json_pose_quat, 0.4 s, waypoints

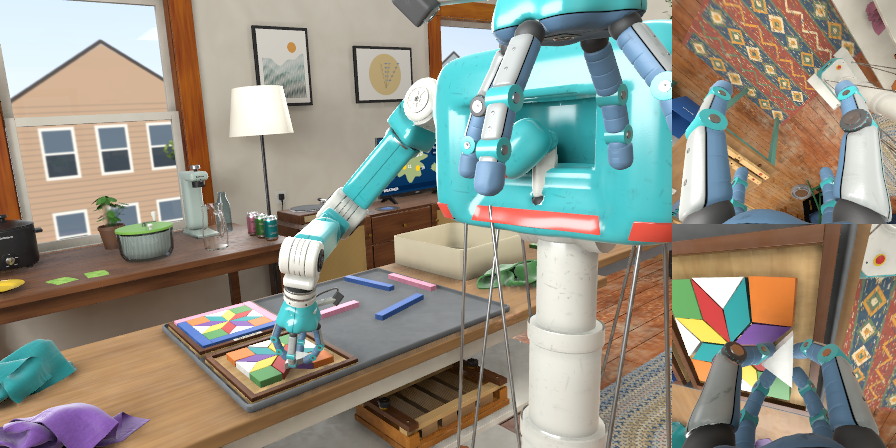R 325 -349 51, -1 -24 -97, 74 65 -17, 27, tips 0 -21 123, 19 0 123, 0 20 122, -21 0 123. L 497 292 448, 0 1 -100, -1 -100 -1, 126, tips 0 73 123, 73 0 123, 0 -73 123, -73 0 123. Base. Camera 804 466 479, -58 -79 -18, -80 60 -7
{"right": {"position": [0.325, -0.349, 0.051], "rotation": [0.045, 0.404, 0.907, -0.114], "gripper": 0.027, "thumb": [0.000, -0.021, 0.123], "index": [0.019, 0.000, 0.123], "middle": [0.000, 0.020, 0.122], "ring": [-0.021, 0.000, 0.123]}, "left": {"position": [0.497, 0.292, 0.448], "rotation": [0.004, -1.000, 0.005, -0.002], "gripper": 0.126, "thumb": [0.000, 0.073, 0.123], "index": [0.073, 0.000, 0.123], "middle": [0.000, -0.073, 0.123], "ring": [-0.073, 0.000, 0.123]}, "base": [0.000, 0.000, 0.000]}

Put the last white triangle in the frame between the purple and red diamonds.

{"right": {"position": [0.325, -0.348, 0.049], "rotation": [0.043, 0.405, 0.906, -0.115], "gripper": 0.012, "thumb": [0.000, -0.012, 0.119], "index": [0.010, -0.003, 0.119], "middle": [-0.003, 0.013, 0.120], "ring": [-0.007, -0.003, 0.116]}}
